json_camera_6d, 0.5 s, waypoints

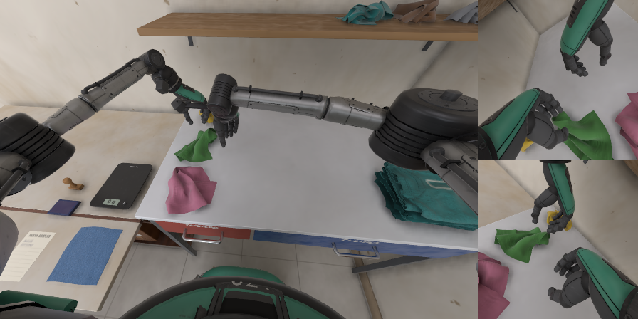R -55 -70 544, 1 70 71, -6 -71 70, 32, tips 15 24 124, 21 70 126, 4 70 125, -13 71 122, -28 73 109. L -160 -149 609, -8 67 73, -94 20 -29, 32, tips 15 -23 124, 21 -70 125, 4 -70 125, -12 -71 122, -28 -73 110. Base. Head 6 46. Camera 1353, -1 -65 -76
{"right": {"position": [-0.055, -0.070, 0.544], "rotation": [-0.998, 0.047, -0.036, -0.059, -0.708, 0.704], "gripper": 0.032, "thumb": [0.015, 0.024, 0.124], "index": [0.021, 0.070, 0.126], "middle": [0.004, 0.070, 0.125], "ring": [-0.013, 0.071, 0.122], "little": [-0.028, 0.073, 0.109]}, "left": {"position": [-0.160, -0.149, 0.609], "rotation": [0.340, 0.711, -0.615, -0.937, 0.199, -0.288], "gripper": 0.032, "thumb": [0.015, -0.023, 0.124], "index": [0.021, -0.070, 0.125], "middle": [0.004, -0.070, 0.125], "ring": [-0.012, -0.071, 0.122], "little": [-0.028, -0.073, 0.110]}, "base": [0.000, 0.000, 0.000], "head": [0.101, 0.799]}

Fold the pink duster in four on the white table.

{"right": {"position": [-0.056, -0.035, 0.535], "rotation": [-0.911, 0.312, -0.271, -0.413, -0.669, 0.618], "gripper": 0.033, "thumb": [0.015, 0.023, 0.124], "index": [0.021, 0.071, 0.126], "middle": [0.004, 0.070, 0.125], "ring": [-0.013, 0.071, 0.122], "little": [-0.028, 0.073, 0.109]}, "left": {"position": [-0.160, -0.149, 0.609], "rotation": [0.340, 0.711, -0.615, -0.937, 0.198, -0.289], "gripper": 0.032, "thumb": [0.015, -0.023, 0.124], "index": [0.021, -0.070, 0.125], "middle": [0.004, -0.070, 0.125], "ring": [-0.012, -0.071, 0.122], "little": [-0.028, -0.073, 0.110]}, "base": [0.000, 0.000, 0.000], "head": [0.101, 0.799]}
